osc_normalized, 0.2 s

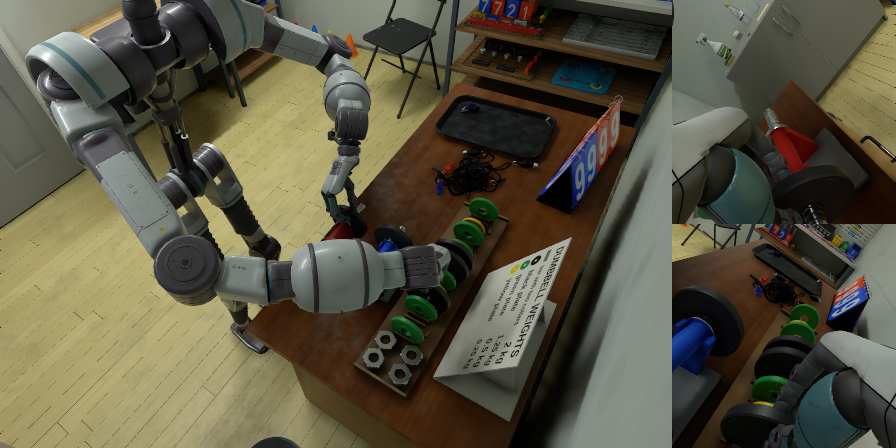R 767 44 131, 0 0 -100, 2 100 0, 10, tips 21 42 153, 29 71 154, 7 72 154. L 454 144 137, 34 -3 -94, 7 100 0, 28, tips 21 -34 153, 30 -82 155, 5 -82 155. Base. Camera 990 -549 1090, -42 50 -75, 82 56 -9

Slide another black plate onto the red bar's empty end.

[0.000, 0.000, 0.008, 0.000, 0.000, 0.000, 1.00, 0.000, 0.000, 0.000, 0.000, 0.000, 0.000, 0.000, 0.000, 0.000, -0.001, -0.001, 0.003, 0.000, 0.000, 0.000, 0.54, 0.000, 0.000, 0.000, 0.000, 0.000, 0.000, 0.000, 0.000, 0.000, 0.000, 0.000, 0.000]
